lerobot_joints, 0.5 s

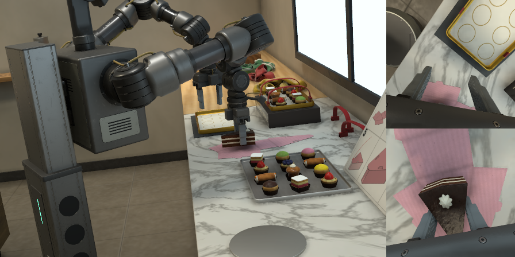R joints 104 11 -116 98 -65 11 17, 514 -102 33, -1 0 -100, -36 -93 0, 43. L joints 123 3 -128 96 -54 29 87, 529 83 133, 0 4 -100, 100 -7 0, 66. Torso joints 645. Base. Camera -532 -1526 584, 50 82 -27, 83 -54 -11
{"right_j1.pos": 104.0, "right_j2.pos": 11.3, "right_j3.pos": -116.1, "right_j4.pos": 98.2, "right_j5.pos": -65.3, "right_j6.pos": 10.8, "right_j7.pos": 16.9, "right_grip.pos": 39, "left_j1.pos": 123.1, "left_j2.pos": 3.2, "left_j3.pos": -128.0, "left_j4.pos": 96.3, "left_j5.pos": -53.6, "left_j6.pos": 29.1, "left_j7.pos": 86.7, "left_grip.pos": 60, "t1.pos": 645.1, "forward.pos": 0.0, "left.pos": 0.0, "turn_left.pos": 0.0}

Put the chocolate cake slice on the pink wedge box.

{"right_j1.pos": 103.0, "right_j2.pos": 11.6, "right_j3.pos": -116.5, "right_j4.pos": 98.9, "right_j5.pos": -64.7, "right_j6.pos": 8.9, "right_j7.pos": 16.7, "right_grip.pos": 37, "left_j1.pos": 123.0, "left_j2.pos": 3.3, "left_j3.pos": -128.0, "left_j4.pos": 96.5, "left_j5.pos": -53.5, "left_j6.pos": 28.9, "left_j7.pos": 86.7, "left_grip.pos": 60, "t1.pos": 645.3, "forward.pos": 0.0, "left.pos": 0.0, "turn_left.pos": 0.0}
